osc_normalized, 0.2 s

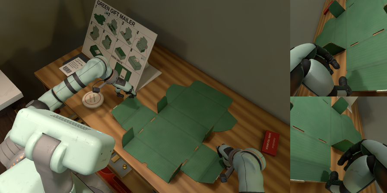R 547 -182 910, 10 -3 -99, 52 86 3, 8, tips 16 26 90, 15 56 91, 5 37 63. L 540 293 907, 10 3 -99, -54 84 -3, 10, tips 15 -23 90, 14 -56 92, 5 -37 62. Base. Camera -9 -312 1865, 48 44 -76, 66 -75 -1

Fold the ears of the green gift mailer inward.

[-0.017, 0.232, 0.132, 0.175, 0.019, 0.142, 0.74, -0.003, -0.006, 0.003, 0.000, 0.000, 0.000, 0.000, 0.000, 0.000, 0.001, -0.231, 0.134, -0.176, 0.019, -0.143, 0.75, 0.000, 0.000, 0.000, 0.000, 0.000, 0.000, 0.000, 0.000, 0.000, 0.000, 0.000, 0.000]
